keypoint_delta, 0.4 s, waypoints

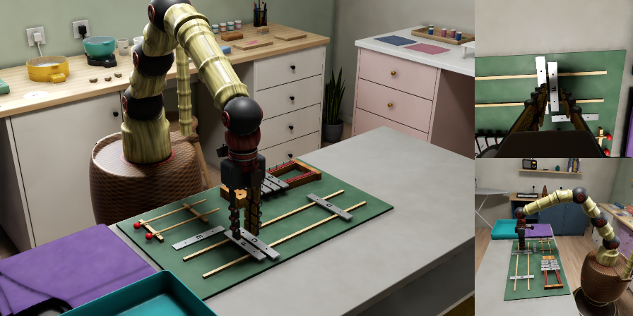R 6 723 1124, 0 100 0, -80 0 -60, 31. Base. Camera 789, -1 44 90, 100 1 0

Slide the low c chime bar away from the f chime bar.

R509506508485504491485496491 B500500500
